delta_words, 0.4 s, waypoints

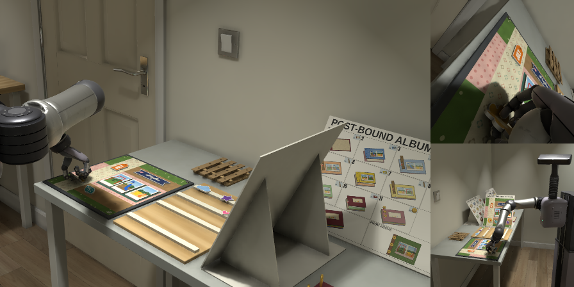R -394 699 1502, -3 98 -21, 88 12 46, 5, tips 15 26 90, 15 51 90, 5 36 60, -8 34 53. Base. Camera 1509, 1 35 94, 100 -3 0

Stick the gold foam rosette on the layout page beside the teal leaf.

R left 1 down 7 near 2 tipnear 3 tipleft 5 close 1t500501500i500501501m500500500r500500501 B500500500
